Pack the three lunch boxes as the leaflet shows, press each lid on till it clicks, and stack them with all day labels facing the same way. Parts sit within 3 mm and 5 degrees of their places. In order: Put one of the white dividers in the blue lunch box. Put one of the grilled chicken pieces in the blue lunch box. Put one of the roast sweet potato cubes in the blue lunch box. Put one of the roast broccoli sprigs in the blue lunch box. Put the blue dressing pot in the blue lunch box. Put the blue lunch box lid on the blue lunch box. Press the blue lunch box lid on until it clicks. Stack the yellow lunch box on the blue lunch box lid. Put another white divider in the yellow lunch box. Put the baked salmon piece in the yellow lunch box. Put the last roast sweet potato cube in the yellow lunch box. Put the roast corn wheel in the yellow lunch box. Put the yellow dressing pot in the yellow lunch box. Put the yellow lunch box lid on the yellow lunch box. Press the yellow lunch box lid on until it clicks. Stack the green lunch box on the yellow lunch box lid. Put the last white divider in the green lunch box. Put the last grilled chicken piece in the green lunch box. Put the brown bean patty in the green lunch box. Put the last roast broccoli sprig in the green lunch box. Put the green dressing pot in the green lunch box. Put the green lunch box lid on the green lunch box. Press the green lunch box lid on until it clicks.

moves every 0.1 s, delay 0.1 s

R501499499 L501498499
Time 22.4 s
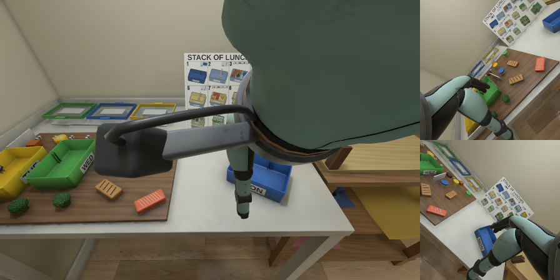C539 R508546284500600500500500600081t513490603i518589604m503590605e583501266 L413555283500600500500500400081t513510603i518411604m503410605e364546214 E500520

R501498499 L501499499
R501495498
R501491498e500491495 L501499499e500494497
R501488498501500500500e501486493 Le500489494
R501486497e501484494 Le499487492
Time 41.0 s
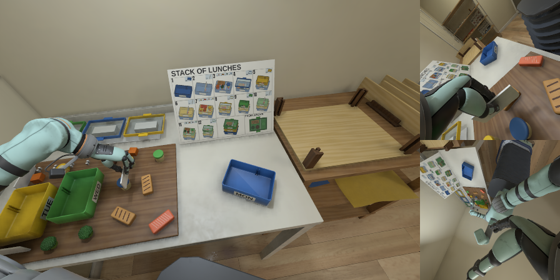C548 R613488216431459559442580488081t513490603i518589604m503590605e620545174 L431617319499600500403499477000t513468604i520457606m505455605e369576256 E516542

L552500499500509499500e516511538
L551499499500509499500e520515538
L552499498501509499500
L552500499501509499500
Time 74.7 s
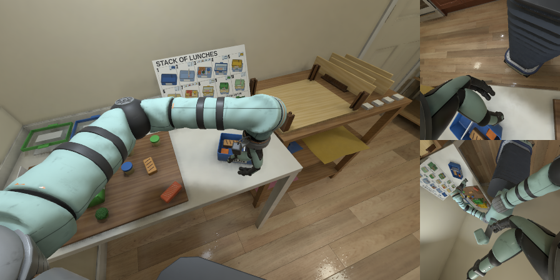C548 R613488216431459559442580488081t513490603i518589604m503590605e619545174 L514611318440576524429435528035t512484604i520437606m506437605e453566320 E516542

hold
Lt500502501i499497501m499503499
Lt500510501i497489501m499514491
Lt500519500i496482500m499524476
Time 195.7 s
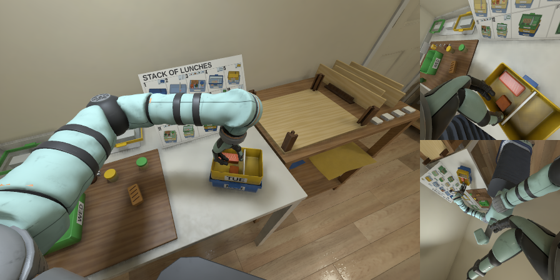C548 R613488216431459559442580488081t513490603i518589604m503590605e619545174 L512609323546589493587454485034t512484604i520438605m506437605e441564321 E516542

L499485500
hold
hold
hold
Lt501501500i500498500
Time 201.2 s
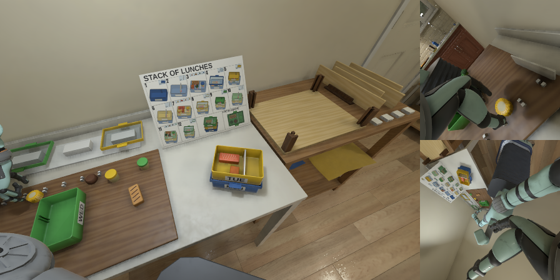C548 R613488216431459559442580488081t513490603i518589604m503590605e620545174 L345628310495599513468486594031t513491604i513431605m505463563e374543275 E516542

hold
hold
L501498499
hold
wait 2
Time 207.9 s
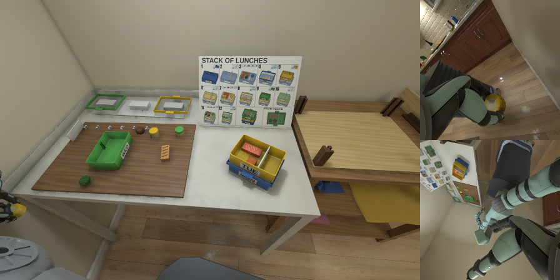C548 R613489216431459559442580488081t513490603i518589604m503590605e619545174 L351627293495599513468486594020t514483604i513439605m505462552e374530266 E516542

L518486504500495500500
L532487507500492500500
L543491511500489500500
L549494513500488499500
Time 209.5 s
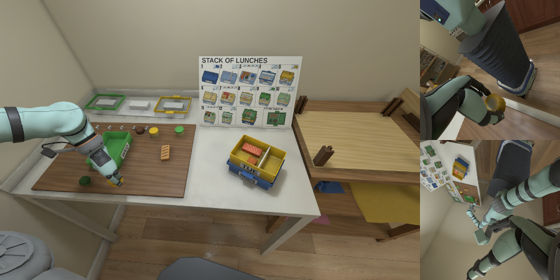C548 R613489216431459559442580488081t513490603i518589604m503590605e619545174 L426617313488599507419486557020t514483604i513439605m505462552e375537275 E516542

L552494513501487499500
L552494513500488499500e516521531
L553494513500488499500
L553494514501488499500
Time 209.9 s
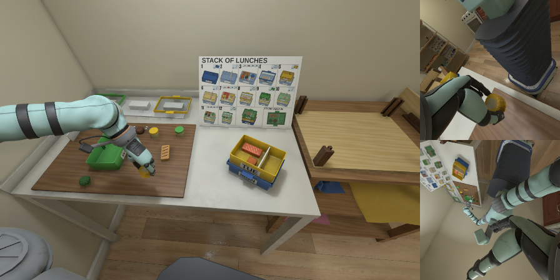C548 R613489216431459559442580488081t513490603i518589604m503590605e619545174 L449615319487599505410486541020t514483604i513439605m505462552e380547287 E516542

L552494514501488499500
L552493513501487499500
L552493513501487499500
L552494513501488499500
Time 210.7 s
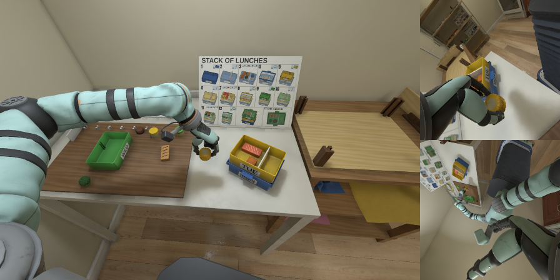C548 R613489216431459559442580488081t513490603i518589604m503590605e619545174 L495611331486599500401486506020t514483604i513439605m505462552e409558313 E516542

L549495513501488499500
L544496511501490499500
L536500509501492500500
L523504506501494500500
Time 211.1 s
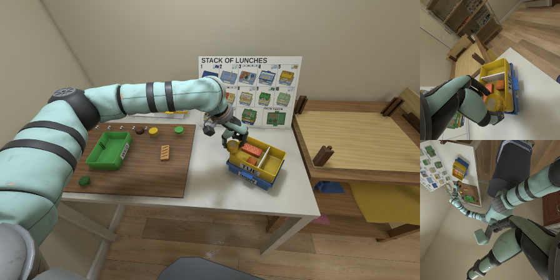C548 R613489216431459559441580488081t513490603i518589604m503590605e619545174 L516609336486599497402486489020t514483604i513439605m505462552e428558320 E516542

L511508503501496499500
L504505501
L500501500
L499499499
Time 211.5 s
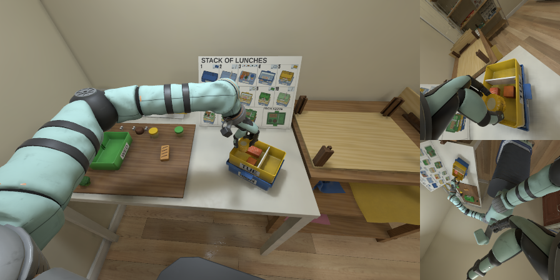C548 R613489216431459559442580488081t513490603i518589604m503590605e619545174 L523612338486599497403486483020t514483604i513439605m505462552e434560321 E516542

hold
hold
hold
hold
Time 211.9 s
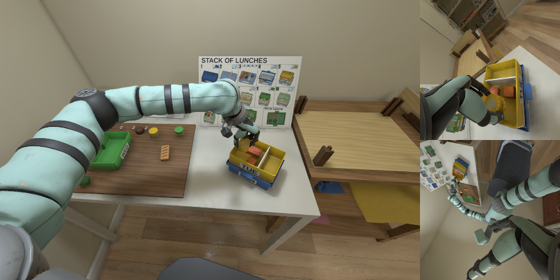C548 R613489216431459559441580488081t513490603i518589604m503590605e619545174 L523612338487599497402486483020t514483604i513439605m505462552e434560321 E516542

L498499499
hold
hold
hold
L499506499
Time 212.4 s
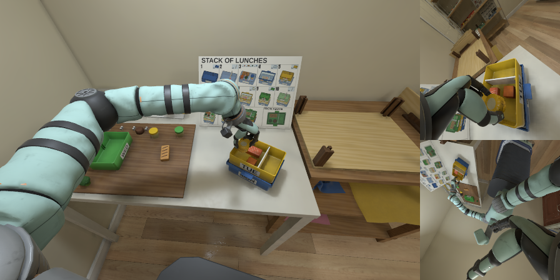C548 R613489216431459559442580488081t513490603i518589604m503590605e619545174 L523612338487599497402486483020t514483604i513439605m505462552e434560321 E516542

L499514499
L498519499
L498521499501500500500
L499519499
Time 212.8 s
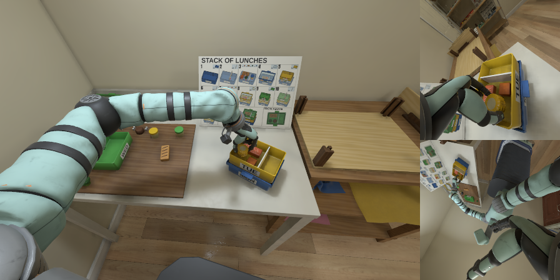C548 R613489216431459559442580488081t513490603i518589604m503590605e619545174 L523619338486599497402486483020t514483604i513439605m505462552e435564320 E516542

L499514499
L499510499
L499508499t500490498i501510498
Lt500497500i500503500
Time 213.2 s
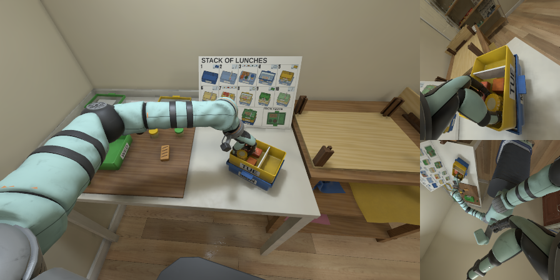C548 R613489216431459559442580488081t513490603i518589604m503590605e619545174 L523626338486599498403486483020t514483604i513439605m505462552e435568320 E516542

Lt500501500i500499500
Lt500501500i500499500
Lt500502500i500498500
Lt500502500i500498500
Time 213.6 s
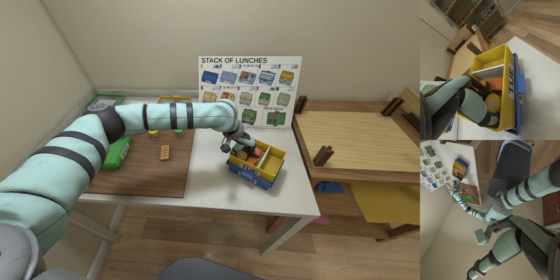C548 R613489216431459559442580488081t513490603i518589604m503590605e619545174 L523626338486599498403486483023t513485604i513437606m505462552e435569320 E516542

Lt500503500i500498500
Lt500502500i500498500m500500501
Lt500501500m500501505
Lm500501507
Lm500501507
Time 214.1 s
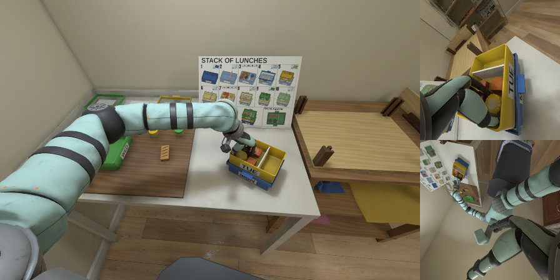C548 R613489216431459559442580488081t513490603i518589604m503590605e619545174 L523626338486599498403486483026t513488604i513435606m505463554e435569320 E516542

L499498499499500503500t499500500m500500505
L500497499498500507500m500500503
L500496500499500509500m500500502
L499496500499500509500
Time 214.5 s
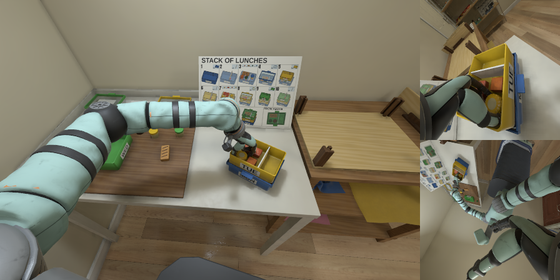C548 R613489216431459559442580488081t513490603i518589604m503590605e619545174 L523626338481598496403481483026t513488604i513434606m505464561e438567320 E516542

L498496499499500508500
L498496498498500508500
L497496499498500508500
L498496499499500508500
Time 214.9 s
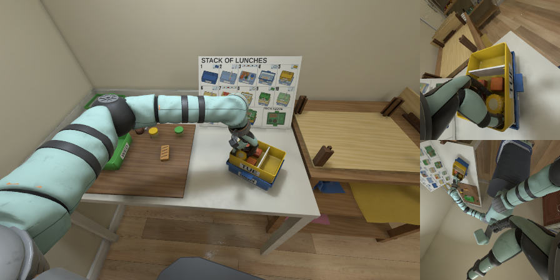C548 R613489216431459559442580488081t513490603i518589604m503590605e619545174 L522625338469595494407468483026t513488604i513434606m505464562e443564321 E516542

L498497499500500505500
hold
hold
hold
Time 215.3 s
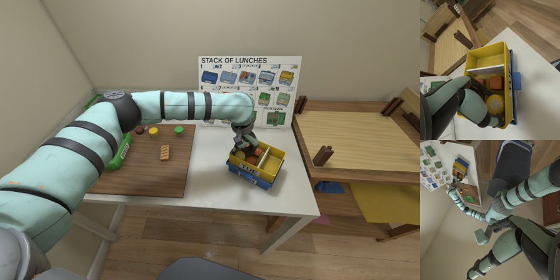C548 R613489216431459559441580488081t513490603i518589604m503590605e619545174 L521624338462592493409461484026t513487604i513434606m505464562e446562321 E516542

L500498500
L502497500
hold
hold
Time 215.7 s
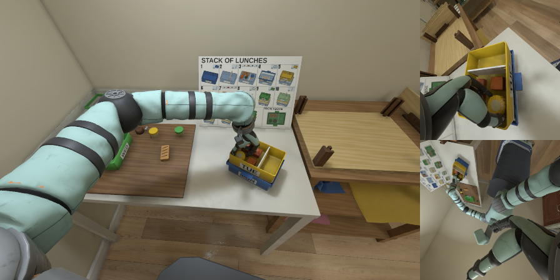C548 R613489216431459559442580488081t513490603i518589604m503590605e619545174 L522624338462592493409461484026t513487604i513434606m505464562e447562321 E516542

hold
hold
L499488499
L499476499
L499469500
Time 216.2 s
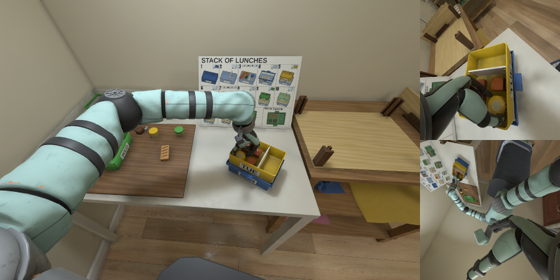C548 R613489216431459559442580488081t513490603i518589604m503590605e619545174 L522622338462592493409461484026t513487604i513434606m505464562e447560321 E516542

L499466500
L499468499
L499474499
L498484499
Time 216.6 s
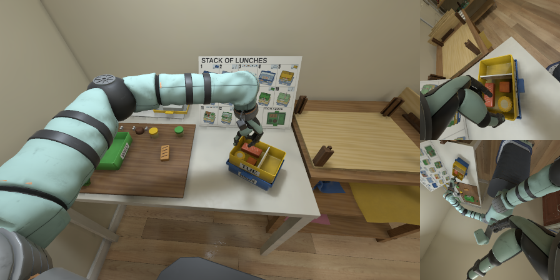C548 R613489216431459559441580488081t513490603i518589604m503590605e619545174 L522609338462592494409461484026t513487604i513434606m505464562e446553322 E516542

hold
hold
L499499500
hold
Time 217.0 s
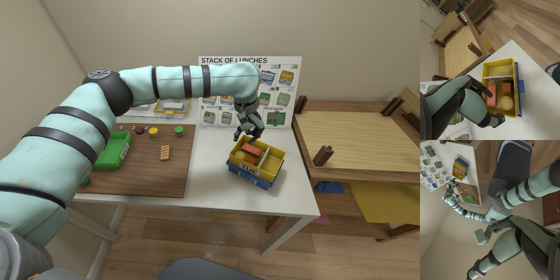C548 R613489216431459559442580488081t513490603i518589604m503590605e619545174 L522605338462592494409461484026t513487604i513434606m505464562e446550322 E516542

Li500499500
Lt500503501i500496501m500500504
Lt500510501i502489501m499498518
Lt500517500i504485500m499481536
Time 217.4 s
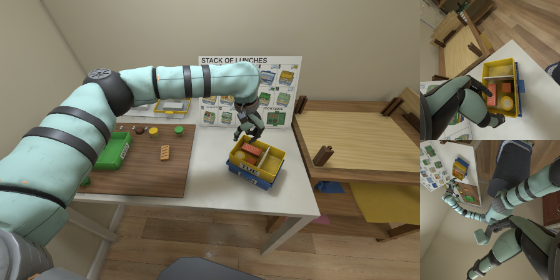C548 R613489216431459559442580488081t513490603i518589604m503590605e619545174 L522605338462592493409461484029t512489605i513432606m505464564e446550322 E516542

Lt500519498i507481498m500453538
Lt500515498m501454526
hold
Lm501482500
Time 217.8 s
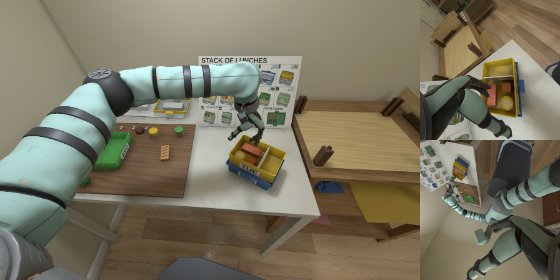C548 R613489216431459559442580488081t513490603i518589604m503590605e619545174 L522605338462592493409461484079t512509604i519412605m505422606e446550322 E516542

hold
hold
L490495503500499499500t500495501i500505501m500506500
L479493508501498497500t500490501i500510501m500512500e479495500
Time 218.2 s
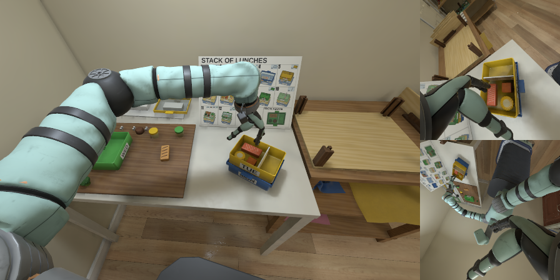C548 R613489216431459559441580488081t513490603i518589604m503590605e619545174 L522605338462592493409461484081t512511603i520411604m506411605e446550322 E516542

L467498514502498496500t500486501i500512501m500512500
L457506518502497495500t500487500i500511500m500512500
L451510521502496494500t500498500i500499500m500501500
L450510522502496494500t500494500i500503500m500504500
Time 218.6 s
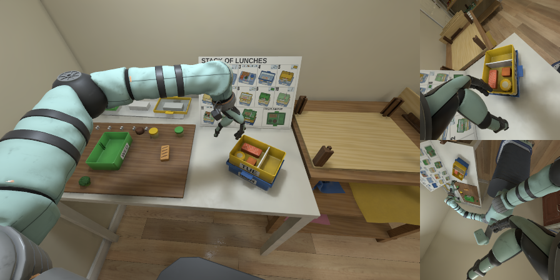C548 R613489216431459559442580488081t513490603i518589604m503590605e619545174 L507606345469595495408468479059t513496604i520425606m506425605e432551321 E516542

L450511522502497495500t500496500i500503500m500504500
L450511522502496495500i500503500
L450511522502496494500t500498500i500503500
L450511522502496494500t500498500i500499500
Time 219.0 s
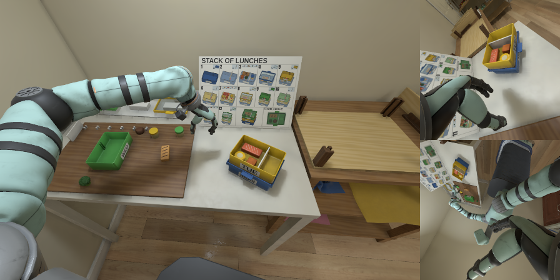C548 R613489216431459559441580488081t513490603i518589604m503590605e619545174 L486611355477597496407477472052t513492604i520426606m505429605e413555316 E516542

L449511522502496494500t500494500i500502500m500503500
L450511521502496494500t500499500i500502500m500500499
L450511521502496494500t500497500i500501500m500502500
L450511522502496495500t500503500i500502500m500499500
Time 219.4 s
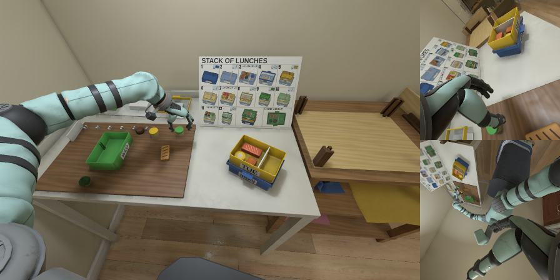C548 R613489216431459559442580488081t513490603i518589604m503590605e619545174 L464617365487599497407487467048t513489605i520428606m505431605e400559308 E516542

L451511522501496495500
L452511521501496494500
L456510519502497495500m500499500e496508496
L463508516502497496500
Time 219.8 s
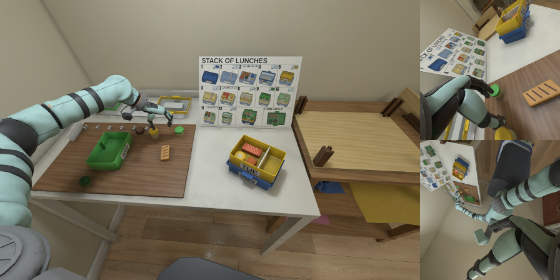C548 R613489216431459559442580488081t513490603i518589604m503590605e619545174 L443622375496600498408496461049t513491605i520429606m505430605e395564304 E516542

L473505512501498497500
L482503507501498498500
L491501503
L497499500
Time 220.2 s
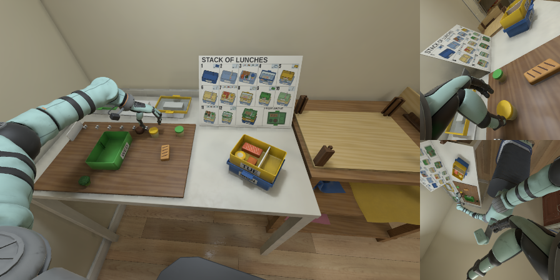C548 R613488216431459559442580487081t513490603i518589604m503590605e619545174 L433624380501600500409500458050t513492604i520429606m505430605e395566303 E516542

hold
hold
hold
hold
L500505499
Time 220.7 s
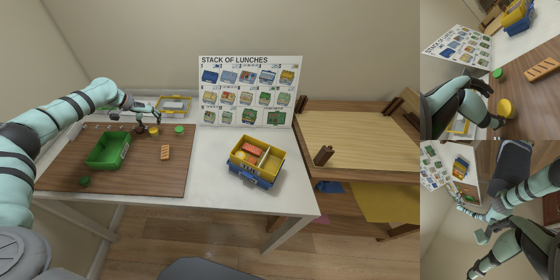C548 R613488216431459559442580488081t513490603i518589604m503590605e619545174 L433624380500600500409500458050t513492604i520429606m505430605e395567303 E516542

L500511499
L499516499
L500518499
L500515499
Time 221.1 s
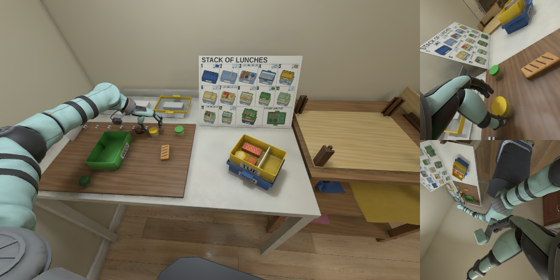C548 R613488216431459559442580488081t513490603i518589604m503590605e619545174 L433630380500600500409500458050t513492604i520429606m505430605e396569303 E516542

L500511499
L499508499
L499506499
L500503499
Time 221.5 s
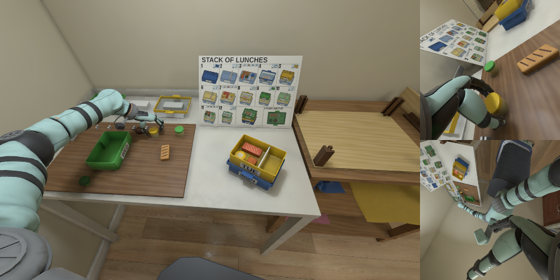C548 R613488216431459559442580488081t513490603i518589604m503590605e619545174 L433635380500600500409500458050t513492604i520429606m505430605e398573304 E516542

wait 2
Lt500497500i500501500m500503500
Lt500492500i500507500m500508500
Lt500488500i500510500m500512500
Lt500489500i500511500m500511500
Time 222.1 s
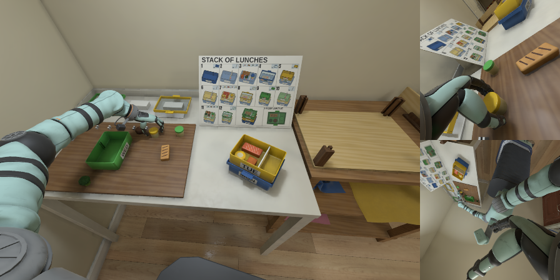C548 R613488216431459559442580488081t513490603i518589604m503590605e619545174 L433636380500600500409500458045t513489605i520431606m505432605e398573304 E516542

Lt500496500i500506500m500505500
Lt500501500i500502500m500501500
Lt500495499i500502499m500502499
Lt501489498i500504499m500504498
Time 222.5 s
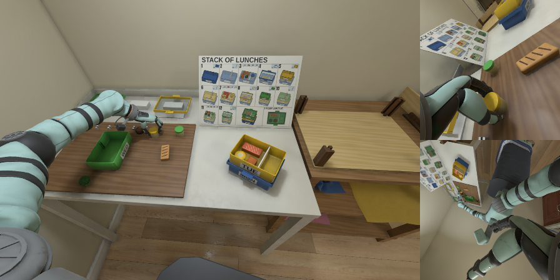C548 R613488216431459559442580488081t513490603i518589604m503590605e619545174 L433636380500600500409500458032t513484605i520439606m505440606e398573304 E516542

Lt501487497i499505498m500505498
hold
Lt501488497i499507498m500507498
hold
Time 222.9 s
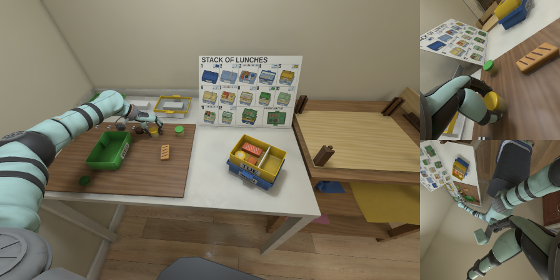C548 R613488216431459559442580488081t513490603i518589604m503590605e619545174 L433636380500600500409500458029t513481604i520440605m506440605e398573304 E516542

Li500507499
L500497499
L500488499
L502477498
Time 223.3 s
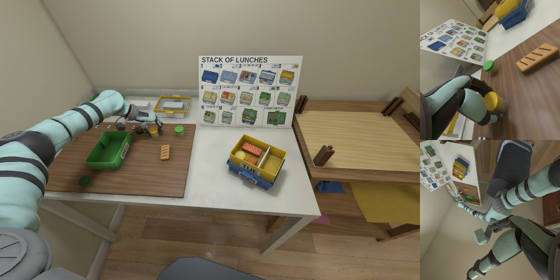C548 R613488216431459559442580488081t513490603i518589604m503590605e619545174 L433635380500600500409500458029t513482604i521440605m506441605e398573303 E516542

L511469494500498500500
L522467488500495500500
L533474483500494500500e490478496
L542483480500494500500e496481500
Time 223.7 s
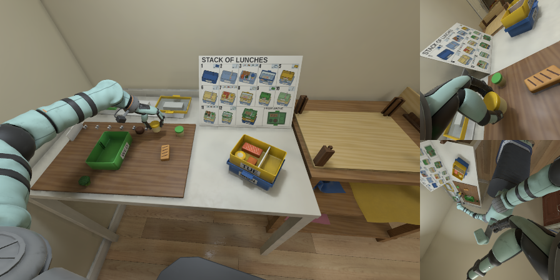C548 R613488216431459559442580488081t513490603i518589604m503590605e619545174 L440623377499600501411500453029t513482604i521440605m506441605e393566302 E516542

L545488479499494499500
L546489478499495499500
L545489478500495499500
L545489478500494499500
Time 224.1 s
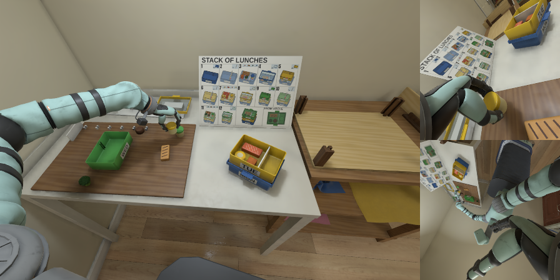C548 R613488216431459559442580488081t513490603i518589604m503590605e619545174 L460619368499600500416500446029t513482604i521440605m506441605e393559302 E516542

L545489478500494499500
L545490478499494500500
L545490478499494500500
L546489478500494499500
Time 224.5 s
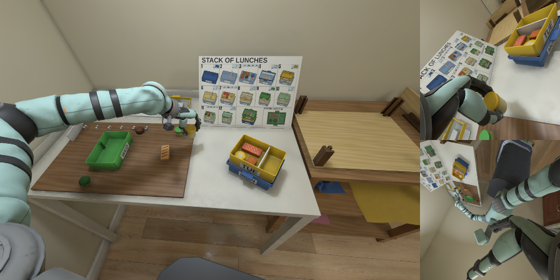C548 R613488216431459559442580488081t513490603i518589604m503590605e619545174 L480615359499600500421500439029t513482604i521440605m506441605e398557307 E516542

L545489478500494499500
L544490478500494500500
L545490478500493500500
L545489478500493499500
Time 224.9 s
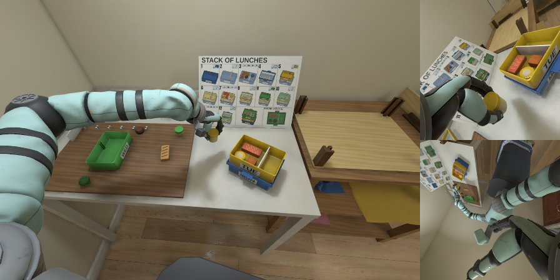C548 R613488216431459559442580488081t513490603i518589604m503590605e619545174 L500611349500600500427500431029t513482604i521440605m506441605e410558314 E516542

L545489478500494499500
L545489478500494500500
L544489479500494500500
L544489479500494499500
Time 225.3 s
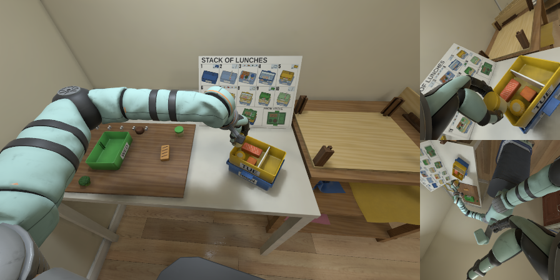C548 R613488216431459559442580488081t513490603i518589604m503590605e619545174 L520606340500600500434500425029t513482604i521440605m506441605e428558320 E516542

L544491478500494499500
L542494479500494500500e550493500
L535502482500495500500
L526510486500496499500
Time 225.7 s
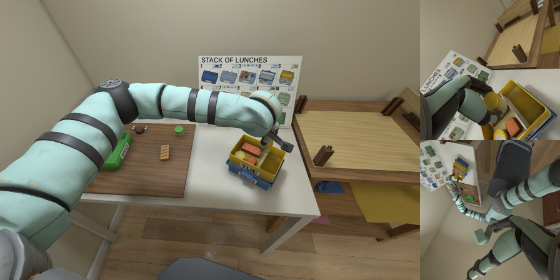C548 R613488216431459559441580488081t513490603i518589604m503590605e619545174 L540604331500600500442499419029t513482604i521440605m506441605e449556321 E516542

L514513492
L504512497
L499506499
L499501499
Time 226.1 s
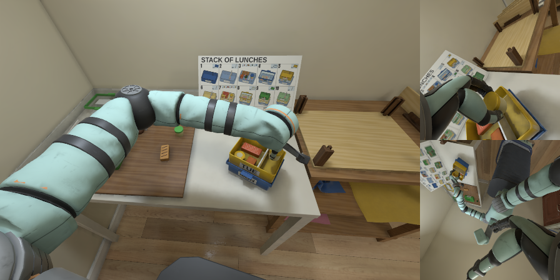C548 R613488216431459559442580488081t513490603i518589604m503590605e619545174 L545610328500600500444500417029t513482604i521440605m506441605e457559320 E516542

L499499499501500500500
hold
hold
L499506499
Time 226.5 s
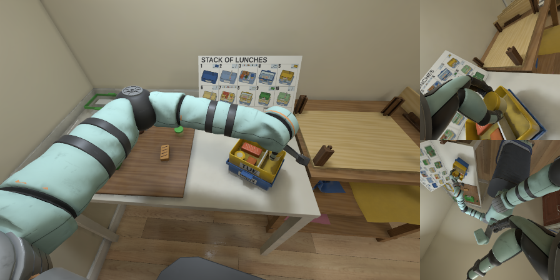C548 R613488216431459559441580488081t513490603i518589604m503590605e619545174 L545610328500600500444500417029t513482604i521440605m506441605e458559320 E516542

L498513499
L498519500
L499521500
L499518499
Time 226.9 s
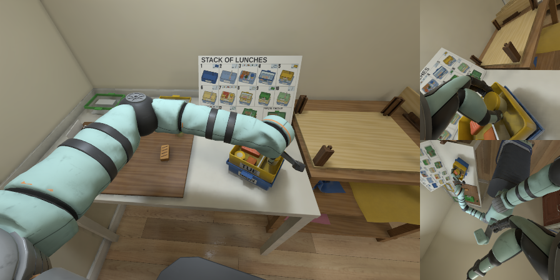C548 R613488216431459559442580488081t513490603i518589604m503590605e619545174 L545617328500600500444500417029t513482604i521440605m506441605e458563319 E516542

L498514499
L499510499
L499507499t501491498i499505499m499505498
L499504500t500497500i500502500m500502500
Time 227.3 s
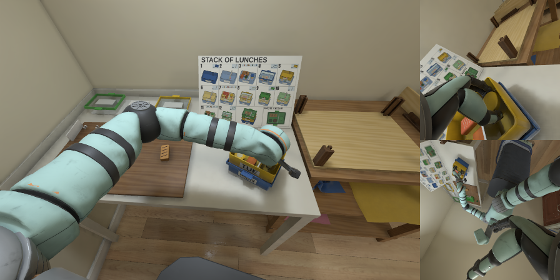C548 R613488216431459559442580488081t513490603i518589604m503590605e619545174 L545624328500600500444500417029t513482604i521440605m506441605e458567319 E516542

Lt500501500i500499500m500499500
Lt500501500i500498500m500498500
L498498499t500501500i500498500m500498500
Lt500502500i500497500m500497500
Lt500505500i500494500m500494500
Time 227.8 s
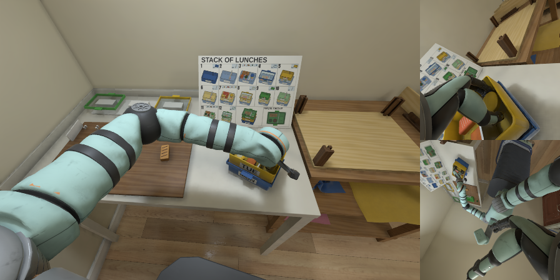C548 R613488216431459559442580488081t513490603i518589604m503590605e619545174 L545624328500600500444500417033t513484604i521438605m506439605e458568318 E516542

Lt500506500i500494500m500493500
hold
hold
Li499499500
